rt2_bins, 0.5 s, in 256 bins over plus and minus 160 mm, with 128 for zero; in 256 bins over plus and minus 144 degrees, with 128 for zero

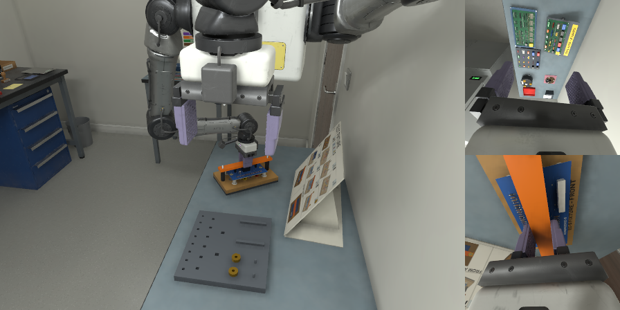R -173 -46 92, 0 0 -100, -79 -62 0, 29. L 609 89 607, 0 0 -100, 0 100 0, 94. Base. Camera 948 179 779, -84 -21 -50, -24 97 0

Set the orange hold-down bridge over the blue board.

0 128 128 128 128 128 128 135 128 128 128 128 128 128 0 128 128 128
